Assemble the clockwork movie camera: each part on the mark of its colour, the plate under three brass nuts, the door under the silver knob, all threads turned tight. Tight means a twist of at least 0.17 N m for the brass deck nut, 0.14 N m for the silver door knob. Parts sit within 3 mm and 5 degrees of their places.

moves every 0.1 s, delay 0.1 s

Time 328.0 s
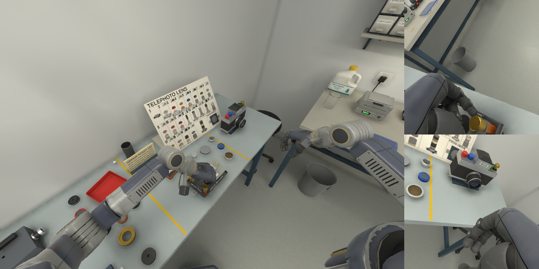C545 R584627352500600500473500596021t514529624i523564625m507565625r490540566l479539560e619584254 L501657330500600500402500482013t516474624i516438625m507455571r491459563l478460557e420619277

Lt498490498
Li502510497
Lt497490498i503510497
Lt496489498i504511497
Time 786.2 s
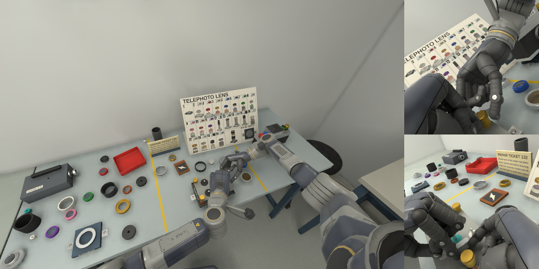C544 R525659343462559429412500548018t515524624i515570625m506544574r490540566l478539560e582606299 L523657340517583553490555417000t521457580i519462621m507456575r490460566l478461560e441634256

Li494465507
Li493464507
Rt500504500i500497500 Li493463507
L500505513i493462507
Rt500504500
Rt500504500i500497500 Li493461507
Ri500497500 Li493461507
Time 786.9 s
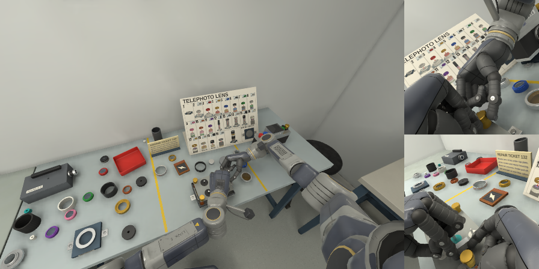C544 R525659343461559429412500548013t515528624i515567625m506544574r490540566l478539560e582606299 L522657340517583553490555417000t521457580i519462621m507456575r490460566l478461560e441634256

Rt500499500i500497500
Ri500497500
Ri500497500
Ri500497500
Ri500496500
Ri500496500
Ri500498500
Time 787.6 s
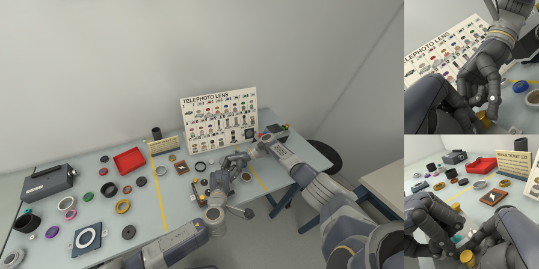C544 R525659343461559429412500548011t515527624i516562625m506544574r490540566l478539560e582606299 L522657340517583553490555417000t521457580i519462621m507456575r490460566l478461560e441634256

Rt501514497i502488496m500500499r500500499l500501499
Rt503528490i505475488m500500497r500500497l501500497
Rt504537483i507466480
Ri507467481m500500497r500500497l501501497
Rt504536483i507466481m500500497r500500497l501501497
Rm500500497
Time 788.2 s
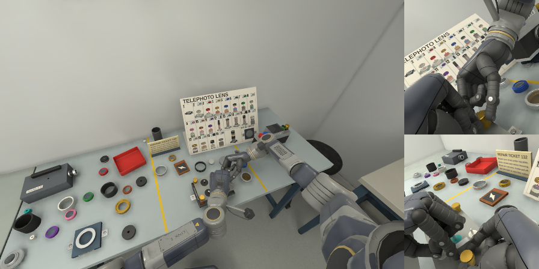C544 R525659343461559429412500548006t515531624i516559625m506544571r490540562l479540556e582606299 L522657340517583553490555417000t521457580i519462621m507456575r490460566l478461560e441634256

Rm500500497r500500497l500500498
hold
R501501503499501500500m500500497r500501497l500500498
R502502503499506500500 L499505513
R503502502500512500500m500500497r500501498l500501498 L498505513
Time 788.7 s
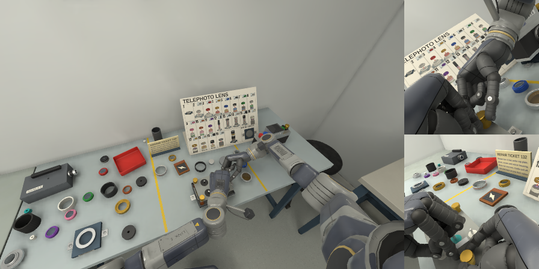C544 R525659343460559430413500549006t515531624i516559625m506544567r490541559l479540553e583607297 L522657340517583553490555417000t521457580i519462621m507456575r490460566l478461560e441634256

R503501502500514500500e519509475 L497505513
R503502502500512500500m500500497r500501498 L496505514
R502502503500510500500 L495505515500500500500
R502502503500508500500 L495505515500502500500
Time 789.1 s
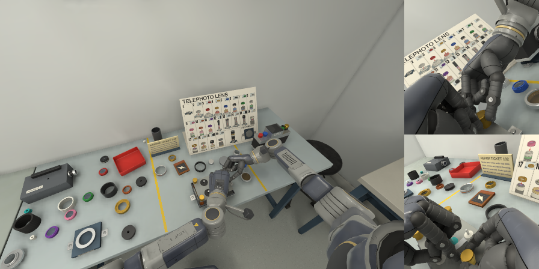C544 R525659343448559438423500564005t513532623i516561625m506545564r490542557l478541551e589611287 L522658340517583553489555417000t521457580i519461621m507456575r490460566l478461560e440634255

R502502503499507500500t507534484i507464479m500501499r499501499l500501500 L496503514501503500500
R501502503499507500500 L500502512501504500500i494462505
R499502499500506501500 L500500508500505500500
R496500492500505501500t506517492i505478488 L499500501500506500500i500501500
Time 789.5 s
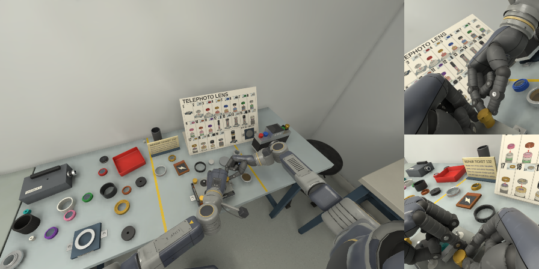C545 R526659343441559444432501573000t512544619i517551622m506545562r489543556l478542551e591613279 L520659342520583552484555418000t521456580i514430629m507456575r490460566l478461560e438634251

R497498491500507500500t506515494i503481491m500500501 L499497495501507500500i501509499
R498498493500506500500t504492505i498511504m500498512r501497510l501497509 L499497496501506500500i501512499
Rt504494505 L499499498500504500500i501511498
Rt504495505 Li501511498
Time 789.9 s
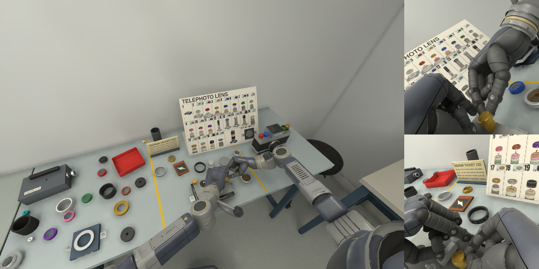C545 R526659343436559451440500580000t510545620i517554624m506543569r490540561l478539556e592615274 L520658342524583550477555420000t521456580i515437628m507456575r490460566l478461560e437635249

R495500494500499500500t505496504 Li501509498
Rt505496503 Li501510498
Rt506501500i501494498l500500499 Li501510498
Rt507514493i504480491m500500497r500501498l500500498 Li502510497
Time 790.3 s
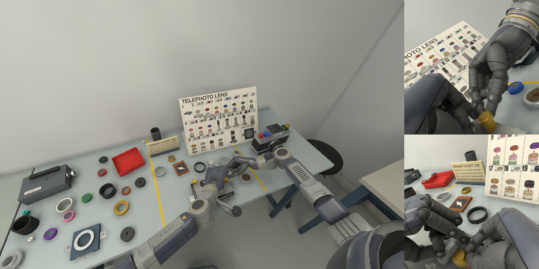C545 R526659342436559452440500580000t510548622i516557625m506543574r490540566l479539560e592615273 L520658342524583550476555420000t521456580i515442627m507456575r490460566l478461560e437635249

Rt509526485i506469483r500500497l501500497 Li501509497
Rt509524487i506472485m500500497 Li501507498
R495500495t508518491i504478489m500500497r500500497l501501497 Li500503499
Rt506493504i498507502m500500503r500500503l500500502 Li501507498
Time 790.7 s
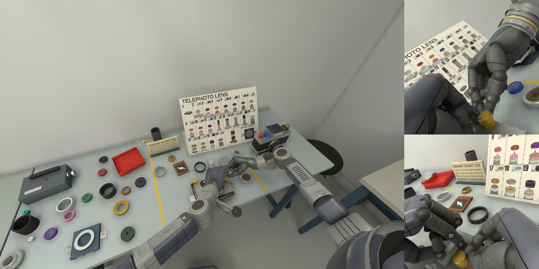C545 R526659342436559452440500580000t509550620i517552623m506544571r491540563l479539557e592615273 L520659342525583550476555420000t521456580i517451625m507456575r490460566l478461560e437635249

R499499498500500500500t507496502i499500500m500500502r499500502l500500502
Ri500499500m500500501l500500502
Rt506500500i501496499r500501499l500501499
Rt506502500i501495498m500500498r500501498
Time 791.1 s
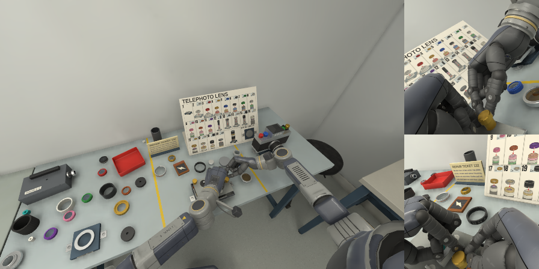C545 R526659343435559452440500580000t510547621i517555624m506544572r490540565l479539558e592616273 L520659342525583550476555420000t521456580i518455623m507456575r490460566l478461560e437635249

Rt506503500i501494498m500500498l500500498 Li500502499
Rt506504499i501493498r500500498 Li500501499
R501496499t506505498i501493497l500500499 L498496499i500499500
R503493501t505496502i499503501m500500504r500500503l500500503 L497492499i500501500
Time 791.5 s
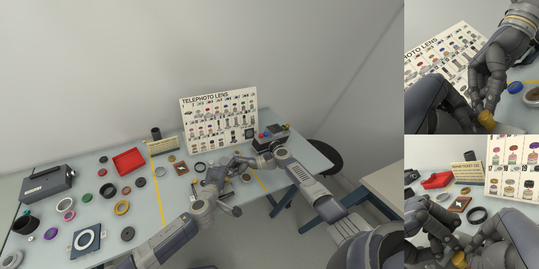C545 R527658343435559452440500580000t510547621i517554624m506544570r490541562l478539556e592615273 L520658342525583550476555420000t521456580i518456623m507456575r490460566l478461560e437635249

R506487503t506501500i500497499m500500503r500500503l500500502 L498486499
R508482505t505503500i500496499m500500501r500500501l501500501 L498479500i500499501
R507480505504497499500t504506499i501493498m500500498r500500498l501500498 L493476496496498497500i499497501
R503485502506495498500t503507498i501493497m500500497 L490482494495498495500
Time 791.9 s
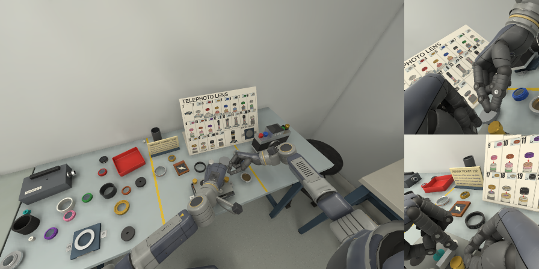C545 R530652346437561452439498579000t513545623i517555625m506544572r490540564l479539558e594613275 L519650342526584548478553418000t521456580i518454624m507456575r490460566l478461560e436635249

Rt502498501i499501501m500500502r500500502l500500502 L493492496497499497500
Ri500499501 Li500498501
Ri500498501
R499499499501500500500t502493501i500501500 L498499499
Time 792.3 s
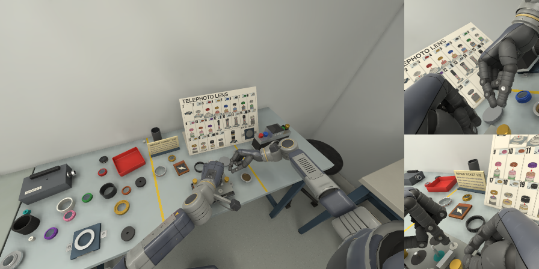C545 R530650346439563452437497577000t513543624i516555626m506544574r490540565l479539559e595612276 L517648341527585546480551417000t521456580i517453624m507456575r490460566l478461560e436635248

R497496495505496499500t502490501i499506500 L492494494496498496500
R494493490510492498500t501492500 L484488488491496491500
R491489485516488497500 L477485481486494485500
R488487482521484497500 L471484475483491479500
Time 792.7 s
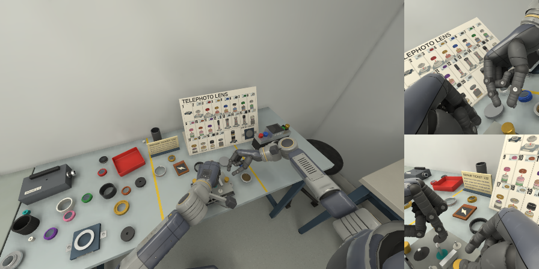C545 R528648342446571456428488568004t515534624i516560626m506544574r490540566l479539560e595612274 L512644336536586536491542410000t521456580i517452625m507456575r490460566l478461560e437636240

R488486481523481500500 L469484472483490476500
R489487481524481502500e501502495 L469487471484491475500
R490490481524482504500e500504493 L468495472485491475500
R489494479523481506500e496508491 L467503474487491474500
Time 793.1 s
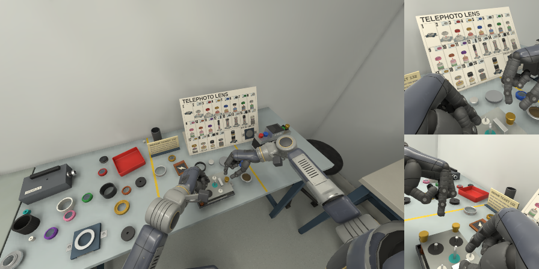C545 R524643335455584471413467537004t515533624i516561626m506544574r490540566l479539560e596614271 L499639324563574523516517403000t521456580i517452625m507456575r490460566l478461560e450633215

R489496479522481509500e493510491 L472507479490493478500
R490496480520482511500 L478508485493495484500
R491497483516485510500 L488506492496497491500
R493498488512489508500 L496502497
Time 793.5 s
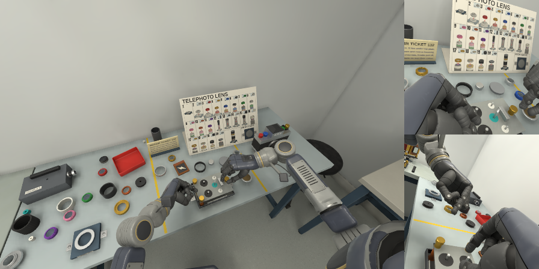C545 R520642328450585483414450504004t515533624i516561626m506544574r490540566l479539560e593617268 L490641318577560522527501404000t521456580i517452625m507456575r490460566l478461560e456628205

R496499493506494504500
R499499497502498501500
hold
hold
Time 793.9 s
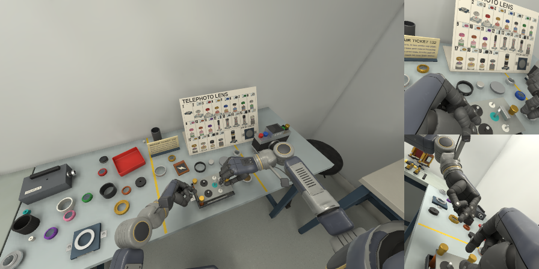C545 R519641326446583486417445493004t515533624i516561626m506544574r490540566l479539560e591619267 L490641317578559522527500404000t521456580i517452625m507456575r490460566l478461560e456628204

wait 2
R499500498
R499499497
R499498496 L500500499
R499498496
hold
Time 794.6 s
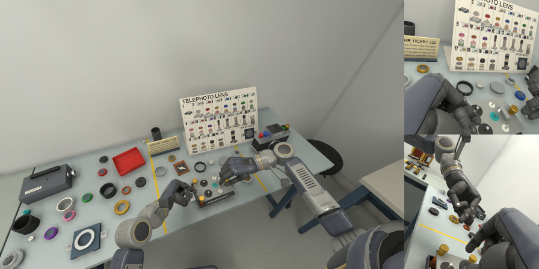C545 R519641325446583486417445494004t515533624i516561626m506544574r490540566l479539560e591619266 L490641317578559522527500404000t521456580i517452625m507456575r490460566l478461560e456628204

hold
hold
Lt500500503i499496501
Lt499503520i497481504
Lt497522539i497461503
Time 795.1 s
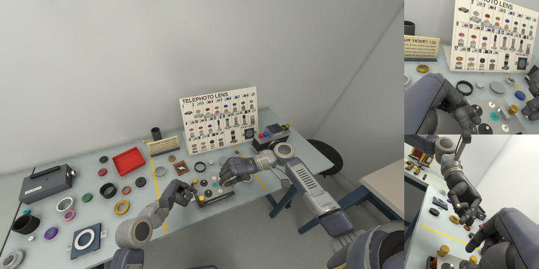C545 R519641325446583486417445493004t515533624i516561626m506544574r490540566l479539560e591619266 L490641317578559522527500404000t520455586i516446626m507456575r490460566l478461560e456628204

Lt495545540i498452499l501500499
Lt496549523i500462495
hold
Lt499518498
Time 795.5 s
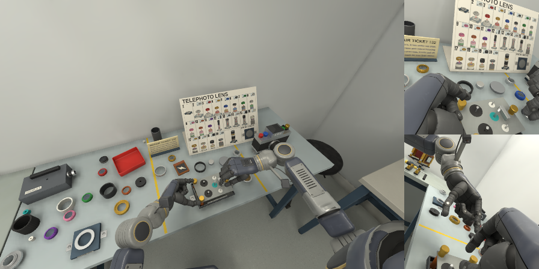C545 R519641325446583486417445493004t515533624i516561626m506544574r490540566l479539560e591619266 L490641317578559522527500404056t516500625i515402626m507456575r490460566l478461559e456628204

hold
hold
Rt501500500i500502500
Rt520507499i499518501m500498508r500499503 Lt500501500
